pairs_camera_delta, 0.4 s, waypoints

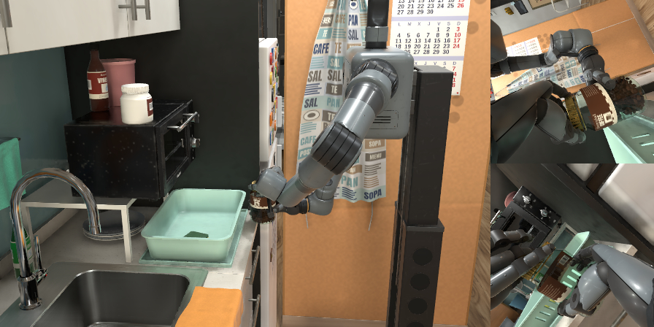R 57 144 1637, -69 21 -69, -73 -16 67, 74, tips 14 2 124, 28 92 125, 6 94 125, -17 94 121. L 50 67 1609, -55 11 83, -79 27 -56, 38, tips 15 -15 126, 28 -95 126, 6 -44 119, -15 -73 121. Camera 689, -2 -96 -29

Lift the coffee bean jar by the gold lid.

R: position x=+1 y=+0 z=+0 rotation rx=-0.1 ry=-0.1 rz=+0.1 grip=-15 thumb thumb_x=+5 thumb_y=+45 thumb_z=-7 index index_x=-2 index_y=-28 index_z=-2 middle middle_x=+0 middle_y=-15 middle_z=-1 ring ring_x=+0 ring_y=-8 ring_z=+0 | L: position x=-1 y=-4 z=-1 rotation rx=-0.1 ry=+0.0 rz=+0.2 grip=-20 thumb thumb_x=+6 thumb_y=-41 thumb_z=-15 index index_x=-3 index_y=+40 index_z=-7 middle middle_x=+0 middle_y=+8 middle_z=-1 ring ring_x=+1 ring_y=+9 ring_z=-1
